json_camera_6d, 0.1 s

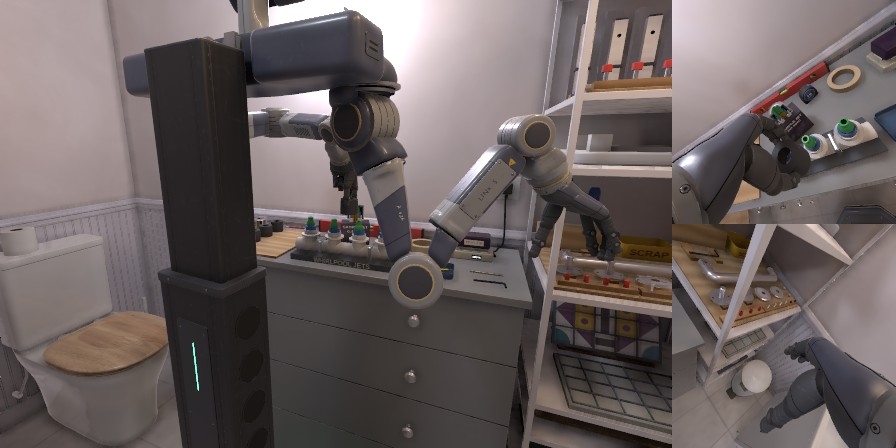R 426 51 633, 0 97 24, 100 0 2, 96, tips 15 -12 123, 21 106 124, 4 106 125, -13 107 122, -28 104 102. L 39 -70 1030, 0 97 24, -23 23 -95, 45, tips 15 -15 125, 24 -75 126, 6 -75 125, -10 -43 56, -22 -41 51. Base. Camera 388, -1 -97 -24
{"right": {"position": [0.426, 0.051, 0.633], "rotation": [-0.020, -0.238, 0.971, 1.000, -0.002, 0.020], "gripper": 0.096, "thumb": [0.015, -0.012, 0.123], "index": [0.021, 0.106, 0.124], "middle": [0.004, 0.106, 0.125], "ring": [-0.013, 0.107, 0.122], "little": [-0.028, 0.104, 0.102]}, "left": {"position": [0.039, -0.070, 1.030], "rotation": [0.974, 0.053, -0.219, -0.225, 0.233, -0.946], "gripper": 0.045, "thumb": [0.015, -0.015, 0.125], "index": [0.024, -0.075, 0.126], "middle": [0.006, -0.075, 0.125], "ring": [-0.010, -0.043, 0.056], "little": [-0.022, -0.041, 0.051]}, "base": [0.000, 0.000, 0.000]}

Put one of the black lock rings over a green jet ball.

{"right": {"position": [0.426, 0.050, 0.633], "rotation": [-0.020, -0.238, 0.971, 1.000, -0.002, 0.020], "gripper": 0.096, "thumb": [0.015, -0.012, 0.123], "index": [0.021, 0.106, 0.124], "middle": [0.004, 0.106, 0.125], "ring": [-0.013, 0.107, 0.122], "little": [-0.028, 0.104, 0.102]}, "left": {"position": [0.089, -0.072, 1.017], "rotation": [0.978, 0.041, -0.203, -0.207, 0.231, -0.951], "gripper": 0.030, "thumb": [0.016, -0.031, 0.122], "index": [0.023, -0.067, 0.124], "middle": [0.006, -0.068, 0.123], "ring": [-0.011, -0.042, 0.057], "little": [-0.021, -0.040, 0.052]}, "base": [0.000, 0.000, 0.000]}
